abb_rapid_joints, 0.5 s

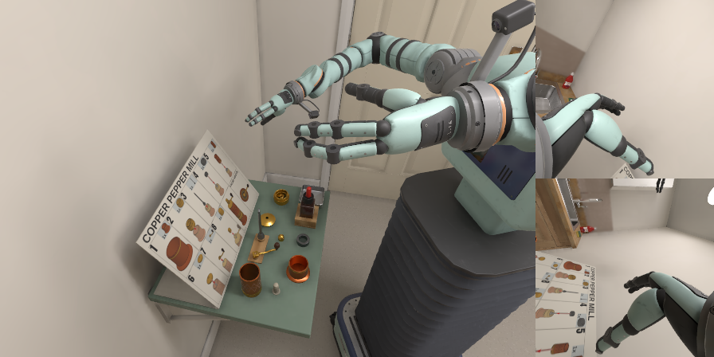R joints 8 80 -14 120 23 -14 29, 497 -325 1185, 80 -1 -60, 45 68 58, 81, tips 13 -10 103, 20 89 104, 5 90 105. L joints 96 77 -53 125 -154 81 -46, 481 130 1501, 64 -75 -16, -76 -65 4, 81, tips 13 10 103, 18 -89 104, 3 -89 105. Torso joints 389. Base. Camera 595 397 1686, -12 -70 -70, -98 20 -3
T_ROB_R: MoveAbsJ [7.9,80.1,-14.0,119.9,22.9,-13.8,29.0], vmax, fine, tool0;
T_ROB_R: g_MoveTo 80.6;
T_ROB_R: Set_thumb [12.7,-10.4,103.3];
T_ROB_R: Set_index [19.8,88.9,104.3];
T_ROB_R: Set_middle [5.5,89.6,105.3];
T_ROB_L: MoveAbsJ [95.9,76.9,-52.8,125.3,-153.8,80.6,-45.9], vmax, fine, tool0;
T_ROB_L: g_MoveTo 80.6;
T_ROB_L: Set_thumb [12.7,10.3,103.3];
T_ROB_L: Set_index [17.8,-89.0,104.3];
T_ROB_L: Set_middle [3.4,-89.5,105.3];
Set_torso [388.7];
Set_base [0.0,0.0,0.0];

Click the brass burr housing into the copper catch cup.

T_ROB_R: MoveAbsJ [10.8,68.9,-25.2,115.7,56.5,-48.7,36.3], vmax, fine, tool0;
T_ROB_R: Set_thumb [12.6,-10.3,103.3];
T_ROB_R: Set_index [19.8,89.0,104.3];
T_ROB_L: MoveAbsJ [95.9,76.9,-52.8,125.3,-153.8,80.7,-46.0], vmax, fine, tool0;
Set_base [-0.1,0.0,0.0];
